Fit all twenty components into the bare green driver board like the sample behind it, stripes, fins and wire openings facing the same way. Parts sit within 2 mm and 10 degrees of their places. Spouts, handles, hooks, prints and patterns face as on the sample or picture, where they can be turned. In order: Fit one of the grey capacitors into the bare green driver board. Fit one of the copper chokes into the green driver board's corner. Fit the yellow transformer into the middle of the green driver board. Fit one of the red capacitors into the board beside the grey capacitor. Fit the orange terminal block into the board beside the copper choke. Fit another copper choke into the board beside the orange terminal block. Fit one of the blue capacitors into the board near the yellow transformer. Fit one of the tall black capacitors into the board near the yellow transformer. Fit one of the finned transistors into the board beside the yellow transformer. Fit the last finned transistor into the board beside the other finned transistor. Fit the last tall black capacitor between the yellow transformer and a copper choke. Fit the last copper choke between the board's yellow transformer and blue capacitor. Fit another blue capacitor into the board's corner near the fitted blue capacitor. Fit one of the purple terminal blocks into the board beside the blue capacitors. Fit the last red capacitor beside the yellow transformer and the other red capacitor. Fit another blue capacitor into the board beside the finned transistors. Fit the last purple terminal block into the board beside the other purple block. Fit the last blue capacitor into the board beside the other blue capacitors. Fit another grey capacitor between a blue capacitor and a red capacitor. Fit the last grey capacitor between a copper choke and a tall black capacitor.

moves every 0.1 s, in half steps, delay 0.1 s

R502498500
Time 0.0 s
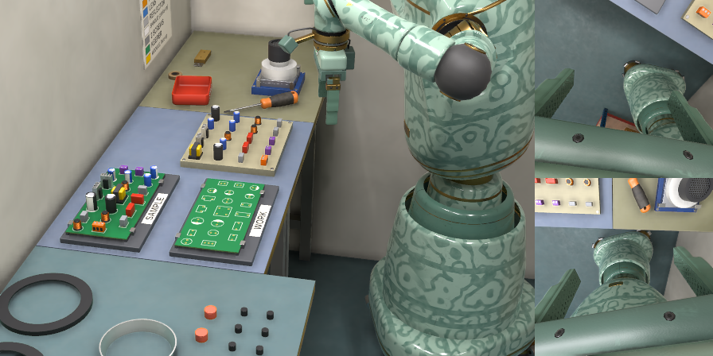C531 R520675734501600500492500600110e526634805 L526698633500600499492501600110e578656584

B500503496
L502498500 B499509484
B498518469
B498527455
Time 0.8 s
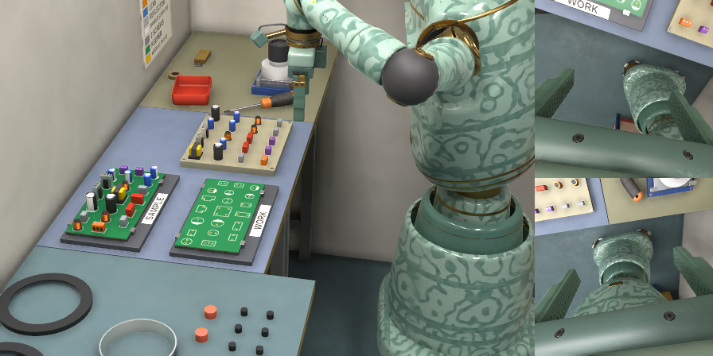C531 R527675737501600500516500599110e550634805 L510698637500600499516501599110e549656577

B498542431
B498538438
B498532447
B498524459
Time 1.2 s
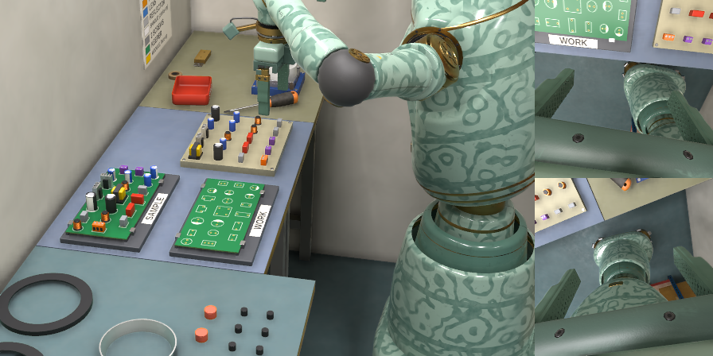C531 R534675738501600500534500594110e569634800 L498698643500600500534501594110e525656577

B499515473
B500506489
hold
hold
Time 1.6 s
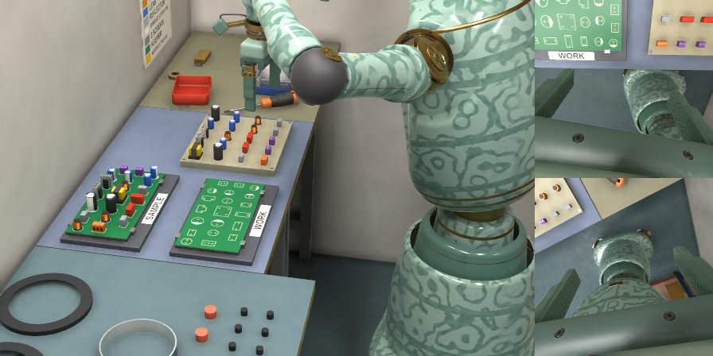C531 R535675738501600500539500592110e573634798 L495698646500600499538501592110e519656578

hold
hold
hold
hold
L503506512500498500460
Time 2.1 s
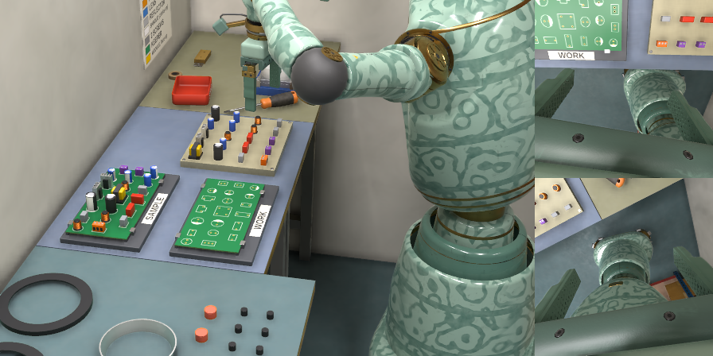C531 R535675738501600500538500592110e573634798 L495698646499600499538501592110e519656578

L504510522500498500460e482500516
L504508518500498500460e485504513
L501502506500498500460
L502498500500500500460
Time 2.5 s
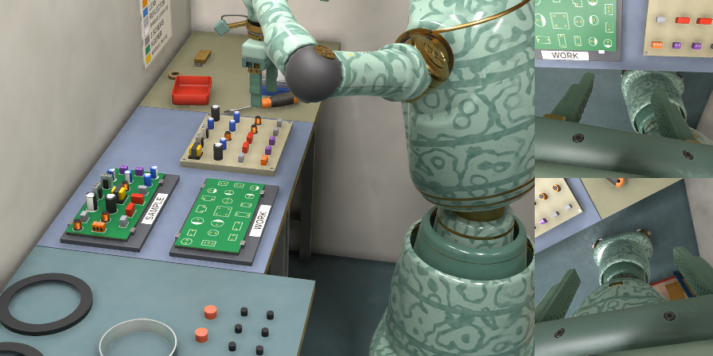C531 R535675738501600500538500592110e573634798 L495699649500600499537501593038e516656580

hold
hold
L500500500
hold
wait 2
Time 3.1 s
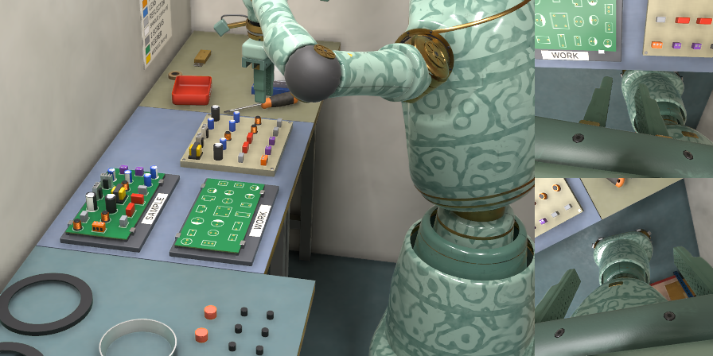C531 R535675738501600500538500592110e573634798 L495699649500600499537501593028e516656580

hold
hold
L502498498
hold
L502498500
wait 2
L503506514500498500500
R502498502 L505514531500496500500
R503500506 L507526555500494500500
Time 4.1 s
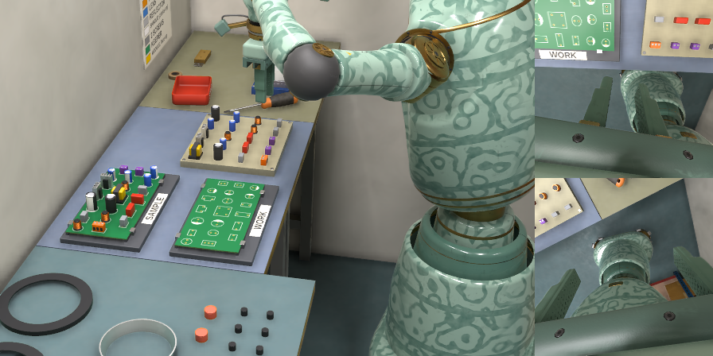C531 R535675738501600500538500592110e573634798 L496701652500600499536501593028e514655582

R505500511 L511536575500492500500
R507500513 L512546588500490502500
R507498513 L513550596502490502500
R509498515 L513554596502490500500
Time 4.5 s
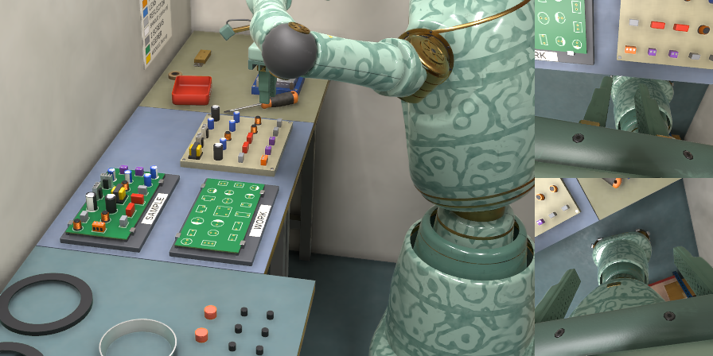C531 R536675741501600500539500592110e575634800 L498710670499600498530502595028e504651598

R509500515 L513556594502490500500
R508500517 L513560594502492500500
R509498515 L511564590502492500500
R509498515 L511564577502490500500
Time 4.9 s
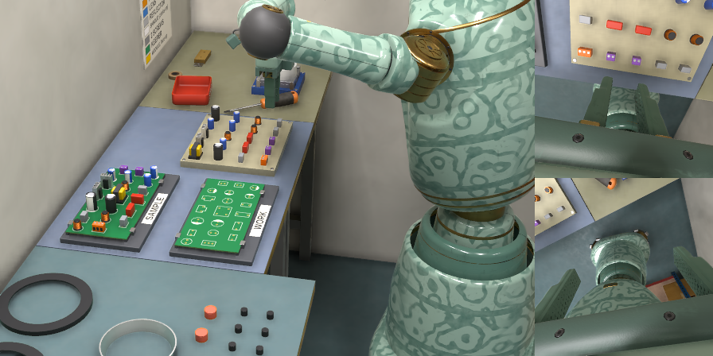C531 R538675744501600500538500592110e578635803 L500723690500600498523502597028e495652620

R507500513 L508562563502490502500
R505500511 L506558545502492502500
R505498509 L505550531
R503498506 L502538516502498500500
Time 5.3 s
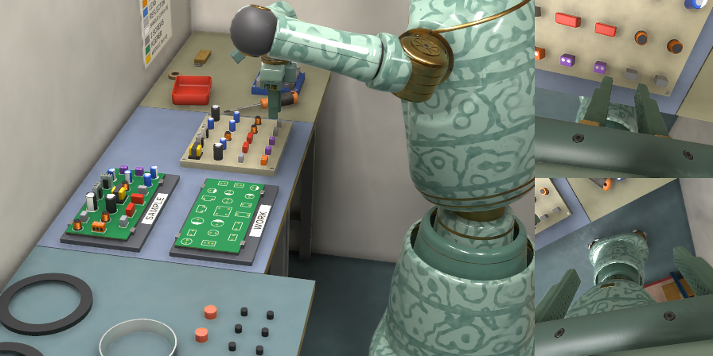C531 R539675747501600500539500592110e580636804 L502736700499600499518501598028e491659632

R504500504 L501524506
L502512500
hold
hold
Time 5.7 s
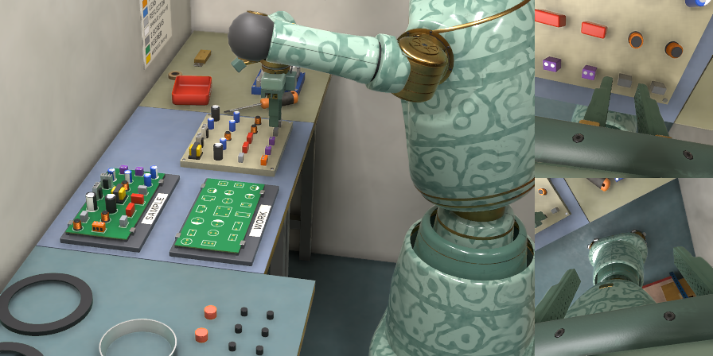C531 R539675748501600500539500592110e581636805 L502739701499600499518501598028e491661634

L500498500
L500502500
L502516502
L504530502502502500500
L504532500
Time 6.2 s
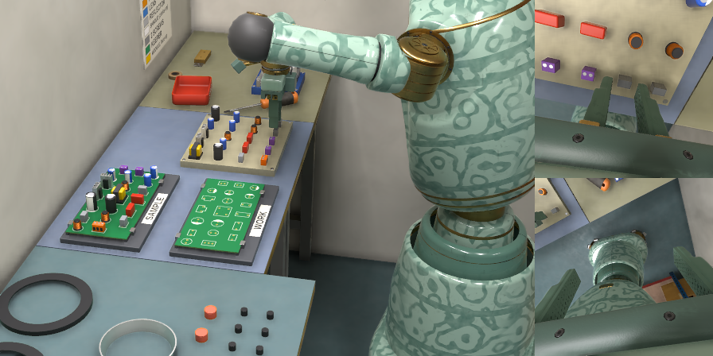C531 R539675748501600500538500592110e581636805 L502742702499600500518501598028e490663634

L502524498
L502512500
hold
hold
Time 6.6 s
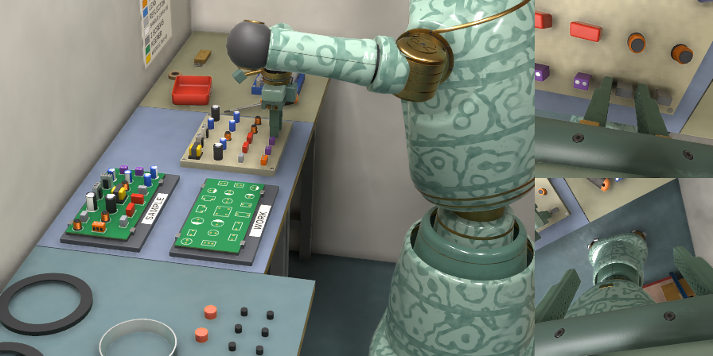C531 R539675748501600500538500592110e581636805 L502746702499600500519500598028e490666635

hold
L500500498500500500472
hold
hold
hold
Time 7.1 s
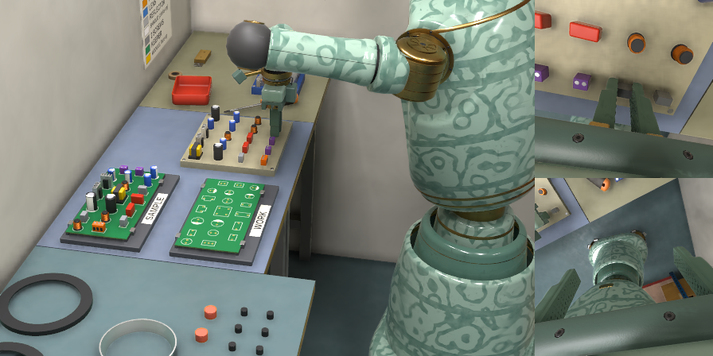C531 R539675748501600500538500592110e581636805 L502746702499600500519500598016e490666634

L502490500
L500474500
L498462484500502500500
L492456453
L485460422
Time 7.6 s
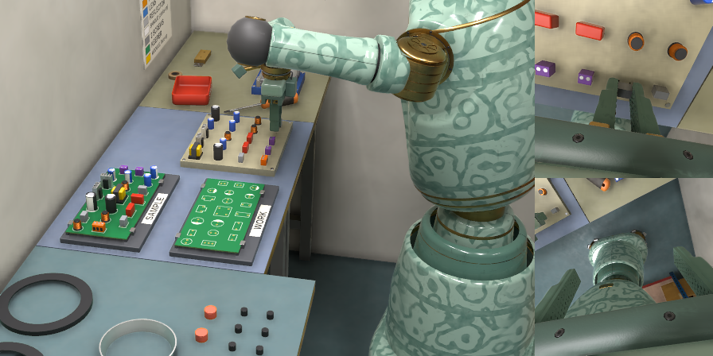C531 R539675748501600500538500592110e581636805 L502741699499600500520500598016e491661629

L481476402
L480488394
L481496390
L481498390
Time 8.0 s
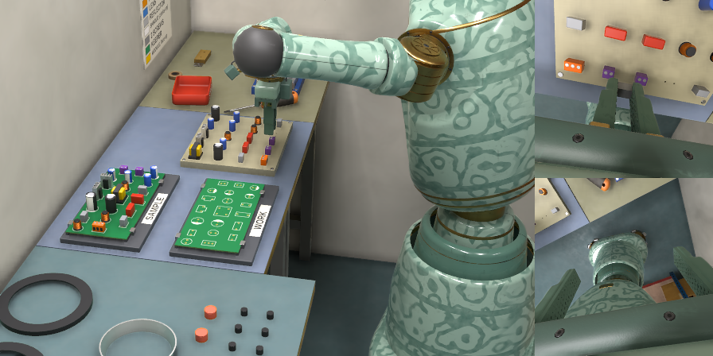C531 R539675748501600500538500592110e581636805 L498736679499600501519499598016e497662605

L481500388
L479500387
L479500389496498500500
L481500390
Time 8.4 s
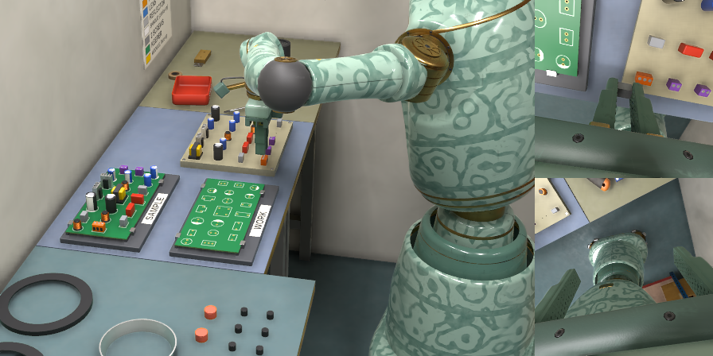C531 R539675748501600500538500592110e581636805 L493736655499600501519499598016e511668582

L481500390
L481502388
L479500387
L479500389
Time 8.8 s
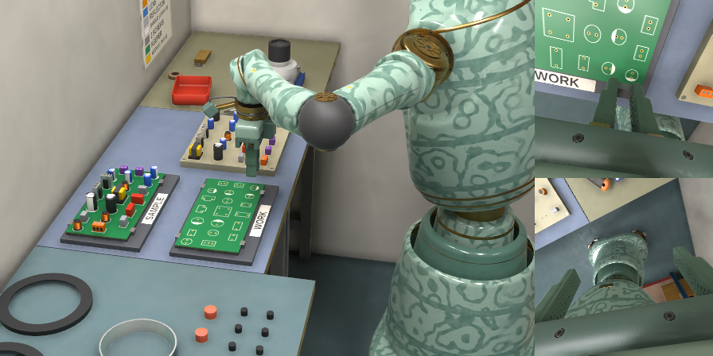C531 R539675748501600500538500592110e581636805 L489736631500600500519500598016e529677568

L479500389
L482502392e563534476
L484504400e552534483
L484506416
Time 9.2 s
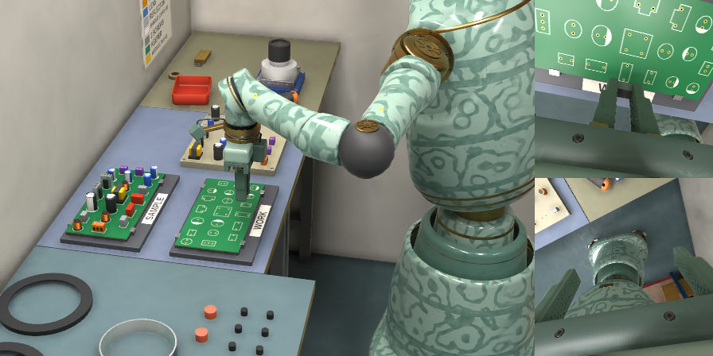C531 R539675748501600500538500592110e581636805 L485736608500600500518500598016e542684562

L488508433
L491510449
L495510467
L498508482
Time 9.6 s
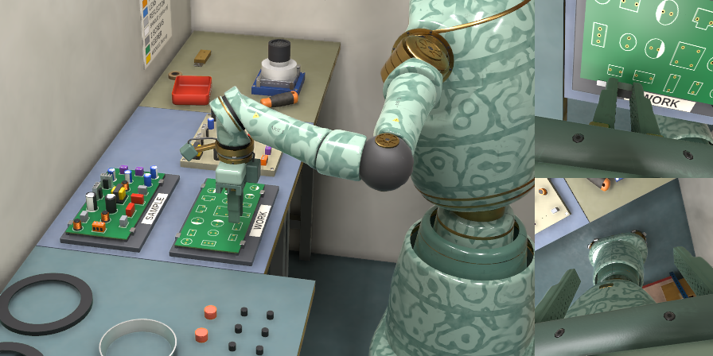C531 R539675748501600500538500592110e581636805 L482738595500600499518501598016e546686561

hold
hold
hold
L498516502
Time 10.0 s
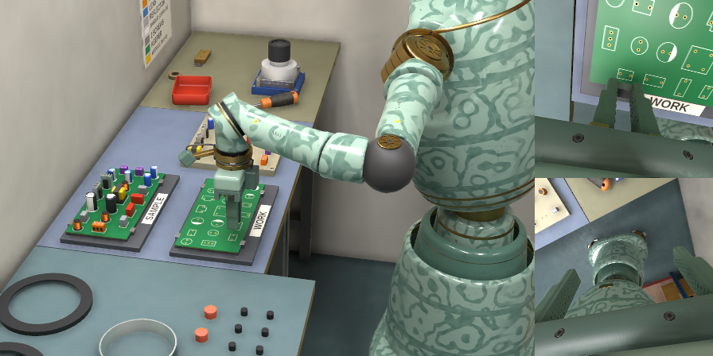C531 R539675748501600500538500592110e581636805 L482738594500600499518501598016e547687561

L496530504
L496528502
L500518500
L502512500
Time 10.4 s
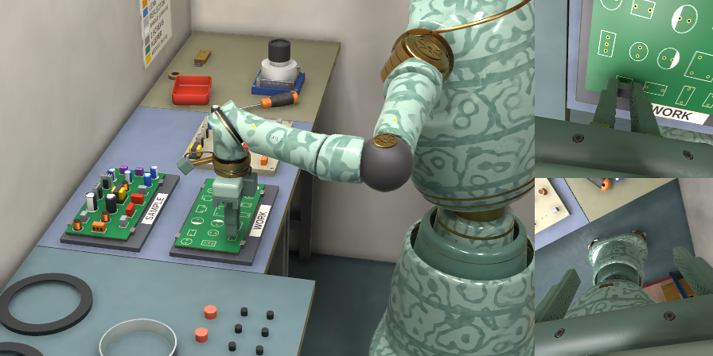C531 R539675748501600500538500592110e581636805 L481744594500600498519502598016e546686561

L502510500502500500500
L500506500
hold
hold
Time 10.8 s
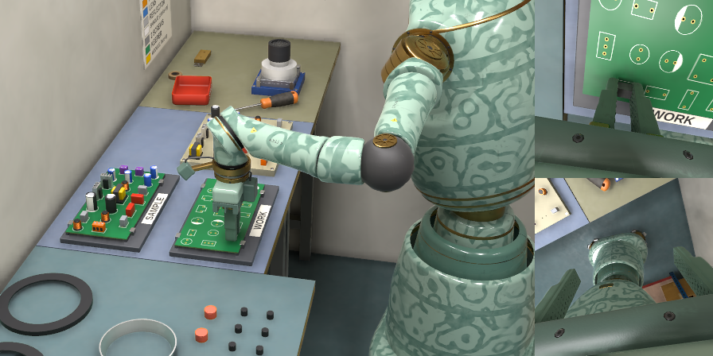C531 R539675748501600500538500592110e581636805 L481745594500600499519501598016e546686561

L500500500500500500512
hold
L500498500
L502492500
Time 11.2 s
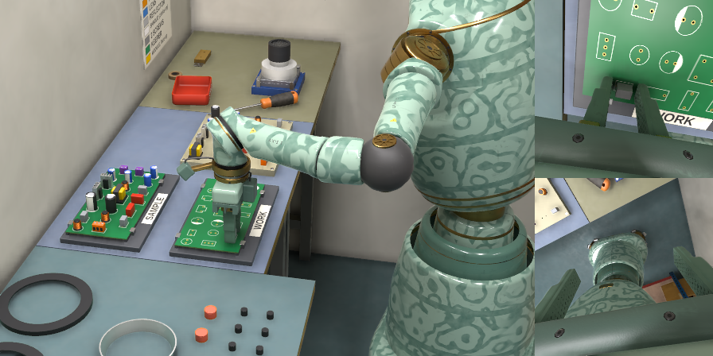C531 R539675748501600500538500592110e581636805 L481745594500600499519501598028e546686561

L502480500
L502468504e498504502
L499460528
L496458558
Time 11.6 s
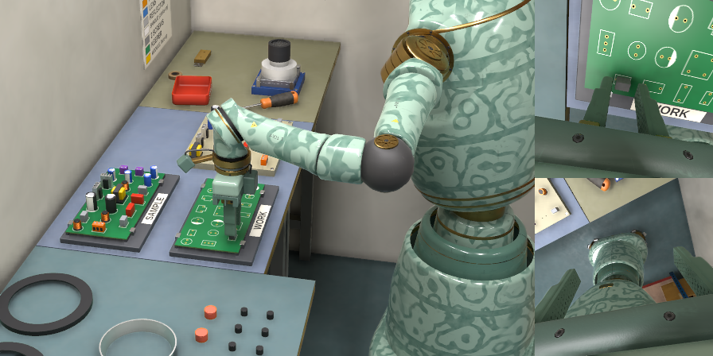C531 R539675747501600500538500592110e581636805 L481739597499600499518501598028e545686561

L494470584
L495486596
L494496602
L496498604
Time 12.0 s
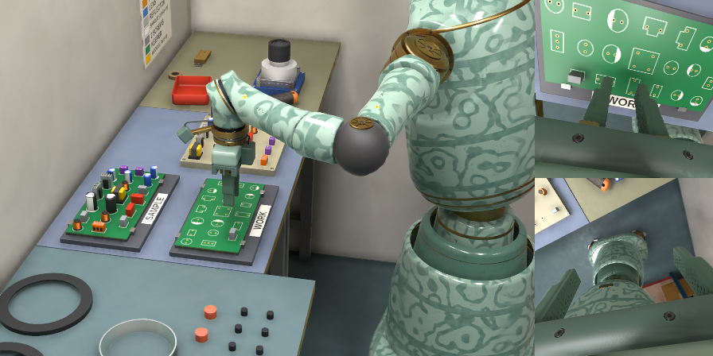C531 R539675748501600500538500592110e581636805 L480735616500600499519501598028e532678566

L496500606
L494500606
L494500604e423458565
L494498604
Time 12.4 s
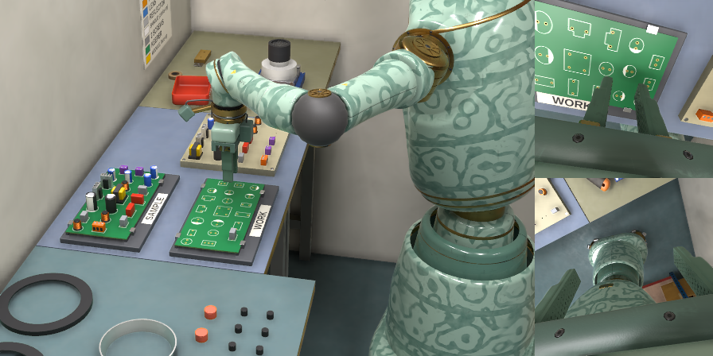C531 R539675748501600500538500592110e581636805 L478736639500600499519501598028e515670577

L494496604
L494498604
L494500604
L494500606
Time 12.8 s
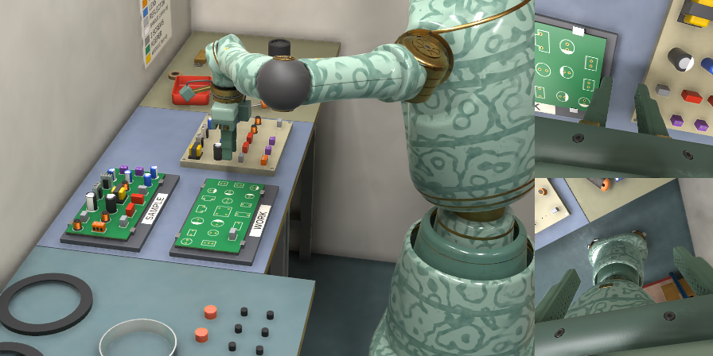C531 R539675748501600500538500592110e581636805 L477736661500600499519501598028e502664595

L494500606
L492500604
L495506594
L496510584
